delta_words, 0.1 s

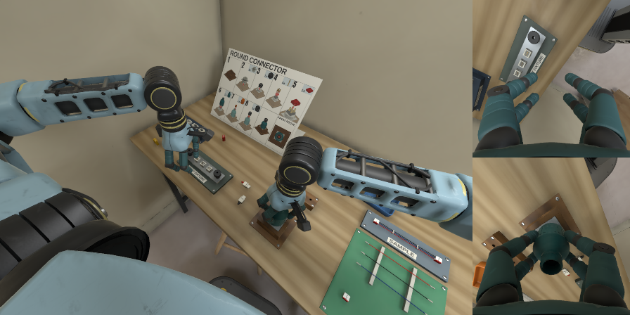R 115 473 204, 0 100 0, -97 0 -24, 35, tips 19 -26 130, 19 26 131, -19 26 131, -19 -26 131. L -144 404 326, 0 100 0, -17 0 -98, 40, tips 18 28 131, 19 -28 131, -19 -28 131, -19 28 131. Base. Camera 1355, 0 77 64, 100 0 0

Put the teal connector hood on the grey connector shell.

R left 1 down 2 cw 35 close 15t500519494i501468487m501470488r501531487 L away 1 close 1t500500500i500500500r500500500 B500500500
